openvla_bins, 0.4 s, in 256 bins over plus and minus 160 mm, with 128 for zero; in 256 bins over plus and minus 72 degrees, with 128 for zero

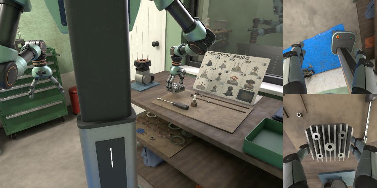R 229 -49 1274, 2 92 40, -80 26 -54, 93, tips 0 -55 146, 12 55 147, -12 55 147. L -489 -4 984, 3 92 39, 96 -13 23, 126, tips 0 75 145, 12 -74 147, -12 -74 147. Base. Camera 540, -2 -92 -40

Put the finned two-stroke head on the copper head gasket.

105 63 154 128 161 142 159 128 128 128 128 128 128 128 128 128 128 128 128 128 128 128 255 128 128 128 128 128 128 128 128 128 128 128 128
